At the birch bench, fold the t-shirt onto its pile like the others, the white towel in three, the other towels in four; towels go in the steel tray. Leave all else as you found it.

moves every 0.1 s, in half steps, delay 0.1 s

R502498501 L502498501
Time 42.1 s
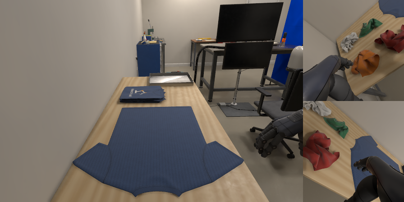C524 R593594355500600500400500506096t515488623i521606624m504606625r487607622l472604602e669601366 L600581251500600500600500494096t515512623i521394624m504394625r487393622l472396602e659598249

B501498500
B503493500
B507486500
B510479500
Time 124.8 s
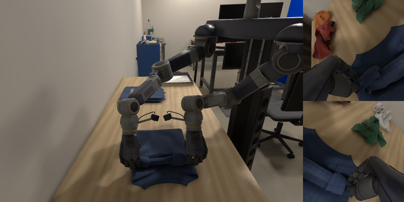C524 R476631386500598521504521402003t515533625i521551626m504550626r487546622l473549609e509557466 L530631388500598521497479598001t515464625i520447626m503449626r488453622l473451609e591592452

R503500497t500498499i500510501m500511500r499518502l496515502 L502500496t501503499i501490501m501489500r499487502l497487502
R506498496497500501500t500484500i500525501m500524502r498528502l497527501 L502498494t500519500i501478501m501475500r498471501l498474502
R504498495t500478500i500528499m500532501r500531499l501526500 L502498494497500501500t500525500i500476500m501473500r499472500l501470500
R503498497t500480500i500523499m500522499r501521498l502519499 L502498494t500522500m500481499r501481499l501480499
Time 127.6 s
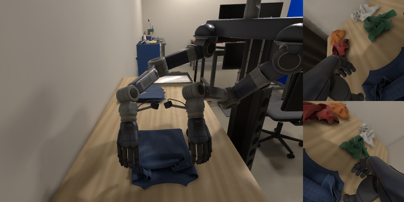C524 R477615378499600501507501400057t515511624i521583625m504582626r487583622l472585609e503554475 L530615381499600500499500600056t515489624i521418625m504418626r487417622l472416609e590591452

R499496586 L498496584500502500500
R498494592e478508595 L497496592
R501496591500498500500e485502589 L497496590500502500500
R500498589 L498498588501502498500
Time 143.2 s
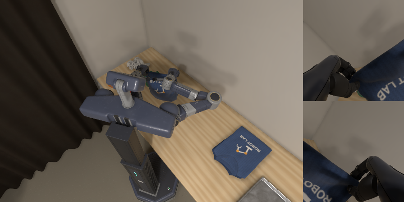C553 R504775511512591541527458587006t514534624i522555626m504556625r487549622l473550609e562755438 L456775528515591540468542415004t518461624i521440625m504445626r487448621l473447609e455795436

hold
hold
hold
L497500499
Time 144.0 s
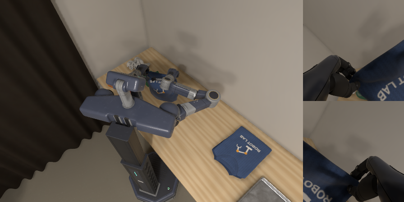C553 R504775511512591540527458587006t514534624i522555626m504556625r487549622l473550609e562754438 L456775528516591539468542415004t518461624i521440625m504445626r487448621l473447609e454795436

hold
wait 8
B497496496
B493489491
B488481484
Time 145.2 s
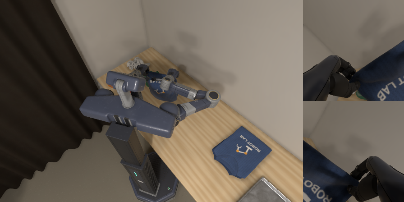C553 R505775510513591540528458587006t514534624i522555626m504556625r487549622l473550609e564754435 L457775527516591539467542416004t518461624i521440625m504445626r487448621l473447609e456795434

B484473478
B479467472
B475461467
B471456463
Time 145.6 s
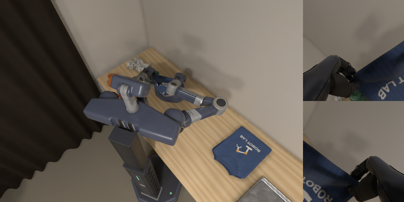C553 R522775493516591539534458584006t514534624i522554626m504556625r487549622l473550609e576754411 L476775513519591538461542418004t518461624i521440625m504445626r487448621l473447609e469795420

B468452459
B465448456
B464445453
B462444452
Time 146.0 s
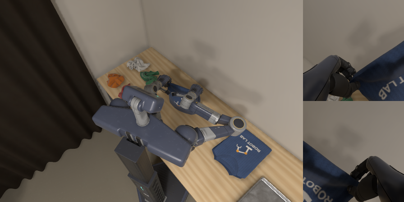C553 R548775460521591537544458579006t514534624i522554626m504556625r487549622l473550609e592754371 L505775487523591535451542424004t518461624i521440625m504445626r487448621l473447609e487795394

B461443451
B462443451
B463444451
B464446453
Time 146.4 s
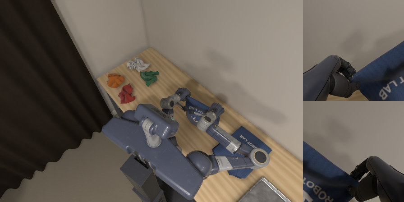C553 R574775418526591533556458571006t513534624i522554626m504556625r487549622l473550609e603754324 L535775451528591532440542432004t518461624i521440625m504445626r487448621l473447609e502795362

B466448456
B468452460
B471457463
B475463468
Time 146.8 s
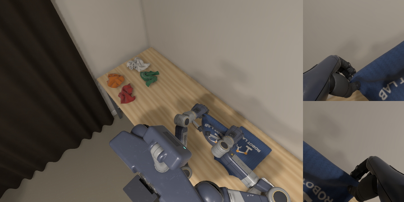C553 R590775379530591530565458564006t513534624i522554626m504556625r487549622l473550609e607754284 L556775416532591528431542441004t518461624i521440625m504445626r487448621l473447609e512795334

B480468473
B484475479
B489482485
B494490491
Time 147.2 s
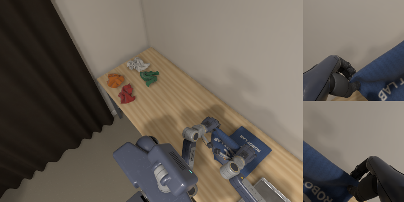C553 R597775355532591527569458558006t513534624i522554626m504556625r487549622l473550609e607754262 L565775395534591525427542446004t518461624i521440625m504445626r487448621l473447609e516795319

hold
hold
hold
hold
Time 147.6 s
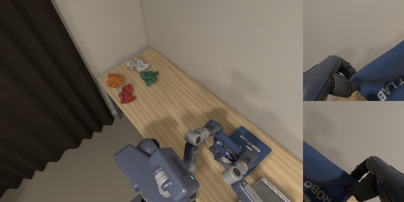C553 R598775353532591527570458558006t513534624i522554626m504556625r487549622l473550609e607754261 L567775393535591524427542447004t518461624i521440625m504445626r487448621l473447609e516795318

hold
hold
hold
hold
